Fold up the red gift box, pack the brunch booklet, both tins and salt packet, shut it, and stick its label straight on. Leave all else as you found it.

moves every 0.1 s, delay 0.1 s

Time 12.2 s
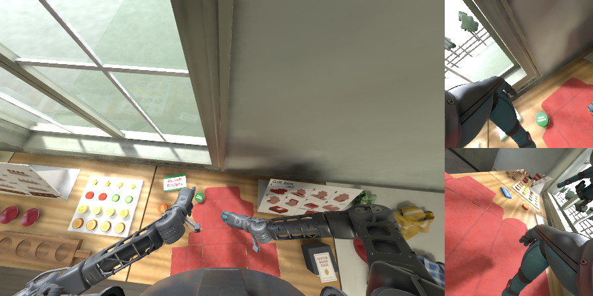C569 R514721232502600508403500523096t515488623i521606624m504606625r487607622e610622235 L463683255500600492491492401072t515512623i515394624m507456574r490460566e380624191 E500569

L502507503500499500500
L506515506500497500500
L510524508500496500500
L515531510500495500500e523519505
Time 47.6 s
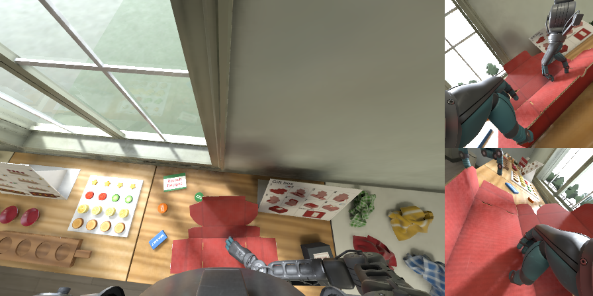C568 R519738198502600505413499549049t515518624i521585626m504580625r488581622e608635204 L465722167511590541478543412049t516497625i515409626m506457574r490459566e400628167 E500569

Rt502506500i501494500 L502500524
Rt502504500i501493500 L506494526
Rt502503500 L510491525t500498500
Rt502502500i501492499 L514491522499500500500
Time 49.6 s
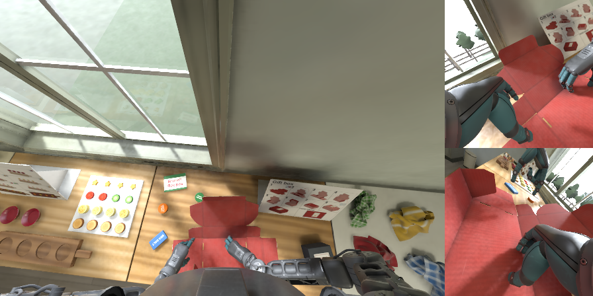C569 R515736197502600505413500550050t515514624i521579625m504580625r488581622e605634203 L457715201527596500474507404049t516497625i515409626m506457574r490459566e371613188 E500569

Ri500495500 L466519531488503489500
L480524531491502492500
L498528527494501496500
L513530521e515526508
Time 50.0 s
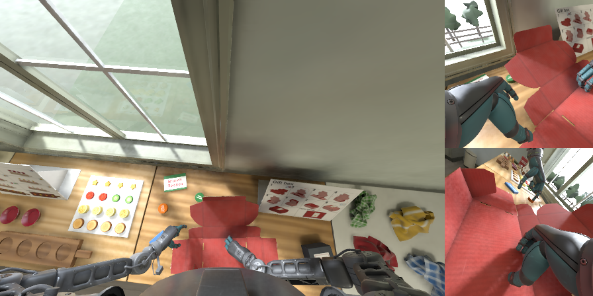C569 R515737197503600505413500550050t515514624i521579625m504580625r488581622e605634203 L445723214540590483470495405049t516497625i515409626m506457574r490459566e365606199 E500569

Rt501496501i500496500 L521525509
Rt501495501 L520517494
L514508482
L507499476501499500500
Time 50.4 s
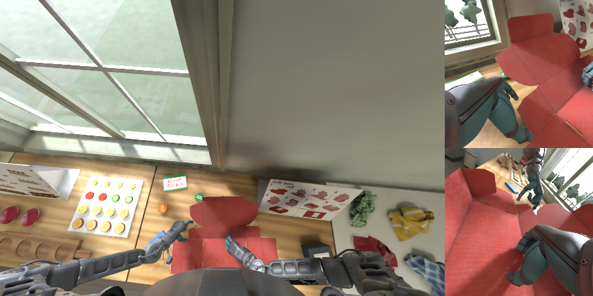C569 R515736197503600505413500550050t515515624i521579625m504580625r488581622e605634203 L453732216540590482470495405049t516497625i515409626m506457574r490459566e372616200 E500569

Rt501494501i500496501 L505491476502499499500
L508483478503498499500
Rt502493501 L514480482504497499500
Ri500498500 L519482484504497499500
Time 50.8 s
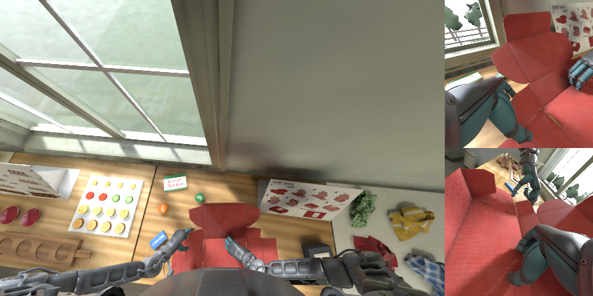C569 R515736197502600505413500550050t515514625i521578626m504580625r488581622e605634203 L456727207541590487473498404049t516497625i514408625m506457574r490459566e372615196 E500569

Ri500498500 L524486487505497499500i501502500
Ri500499500r499501500 L528489489507497500500
L531493491509496501500
Rt502493500r498502500 L533498495510494502500i502501500
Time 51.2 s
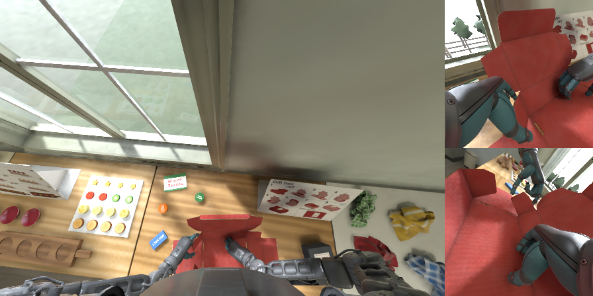C569 R515736197503600505413500549050t514514625i520579626m504580625r488580621e605634203 L465722203542591497478507403048t516497625i514410625m506457574r490459566e374617191 E500569

Ri501499500 L533503498510495503500
Rt502492500i501500500 L530508502509497504500
Rr501500500 L520508504506498503500i501499500e521517496
L510504502503499501500i501499500
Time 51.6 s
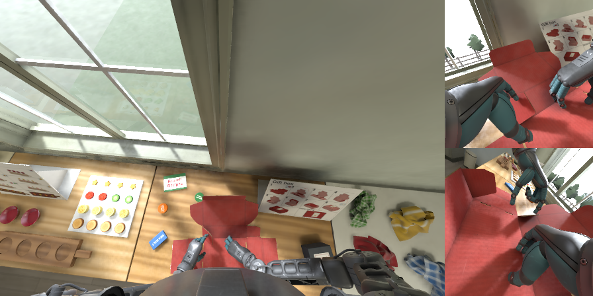C569 R515736197502600505413500550050t515515624i521579625m504580625r487581621e605634203 L478723203537592512484519403048t516497625i515411625m506457574r490459566e385626184 E500569

Rt502491501 Li501498500
hold
Ri500501500 Li500498500
hold
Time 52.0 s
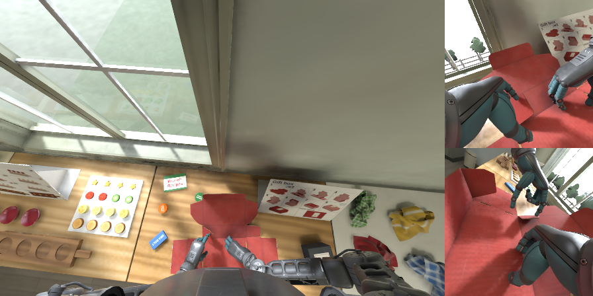C569 R515736197503600505413500550050t515515624i521579625m504580625r488581621e605634203 L479724203537592514485521403049t516497625i516410625m506457574r490459566e388628184 E500569

Li499499500
Rt502490500 L501501500
hold
Rt502489500
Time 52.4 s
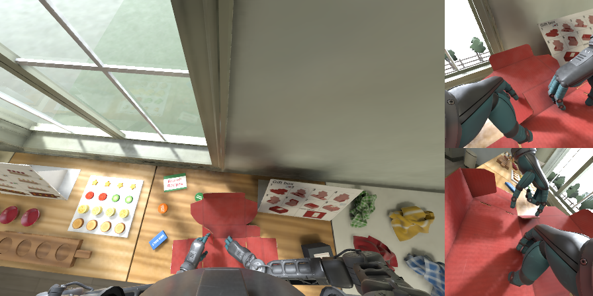C569 R515736197503600505413500550050t515515624i521580625m504580625r488581621e605634203 L479724203537592514484521403049t516497625i515409625m506457574r490459566e388628184 E500569

hold
Ri500501501
L500498498t500500499i500504496
L494487492t500494494i500511485
Rt502490501 L486476486500501500500t500491486i500505492
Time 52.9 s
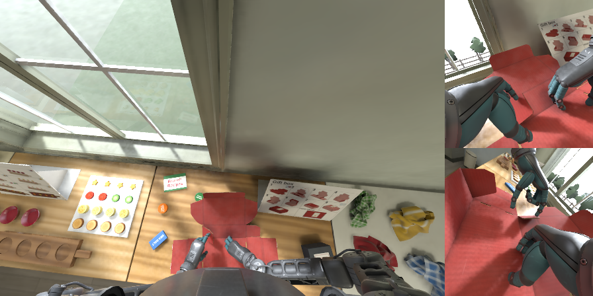C569 R515736197502600505413499550050t515514624i521579625m504580625r488581621e605634203 L479724203537592514485521403048t516496625i515410624m506457574r490459566e388628184 E500569

L480472483501505502500t499497493i500503493
Ri500502501 L476474485503510504500t499498493i500502496
Rt502489501 L469481489505519507500t500498498i500503498
L462488493507526511500t500493497i500505499m500500498r500500499
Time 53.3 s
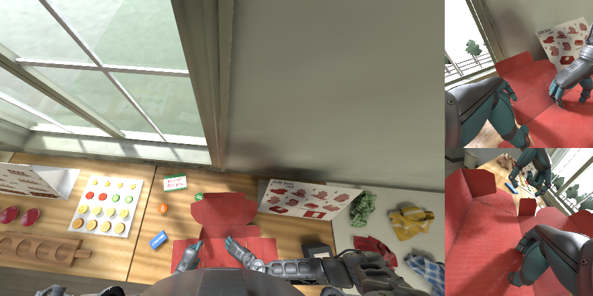C569 R515736197502600505413499550050t515515624i521580625m504580625r488581621e605634203 L469712196534593512473522406036t515489614i515420612m506457574r490459566e374615186 E500569

L458495495508529512500t500499500i500501500m500500501r500501500
L458502495509530512500t500497500i501504499m500500499r500500499
Ri500503500 L461511492509530512500t500494499i501506498m500500497r500500497
L465519489508530512500t500501497i500497499m500500501r500500501
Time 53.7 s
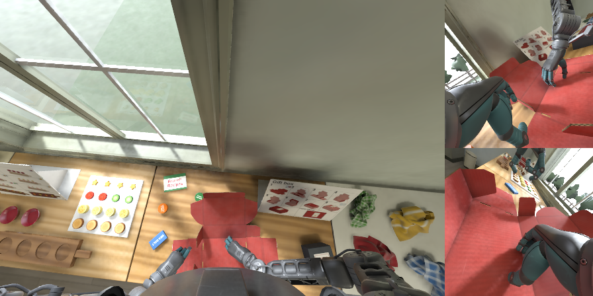C569 R515736197502600505413499550050t515515624i521579626m504580625r488581621e605634203 L453710194523596512437525427031t515485613i515422612m506457574r490460565e366605192 E500569

Rt502488500 L472527488508530512500t500502499i499497500m500500502r500500501
Ri500503500 L478534488508530512500t500505498i499495500r500500502
L488538491507528512500
Ri500504501 L494539494506525511500
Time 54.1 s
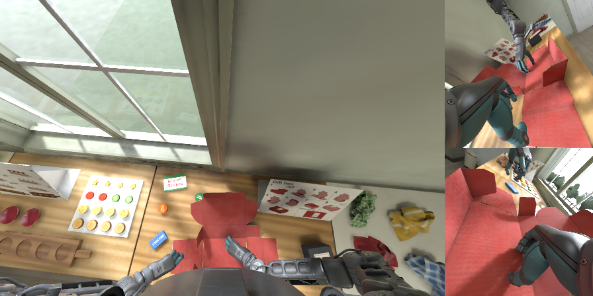C569 R515736197503600505413500550050t515515624i521579625m504580625r488581621e605634203 L439722190512598517408517466031t515485611i515421611m506457574r490460565e364604196 E500569

L499534497504515506500
L500527499501506502500
L501520500
L500514500
